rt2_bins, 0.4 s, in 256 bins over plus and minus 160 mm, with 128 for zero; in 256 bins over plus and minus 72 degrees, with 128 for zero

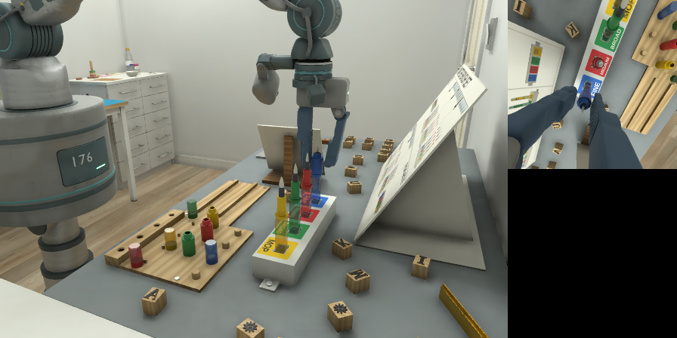R 731 16 118, -1 0 -100, -100 -7 1, 27. Base. Camera 915 -613 336, -40 85 -34, 91 42 -2

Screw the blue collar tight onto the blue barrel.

0 128 128 128 128 128 121 204 128 128 128
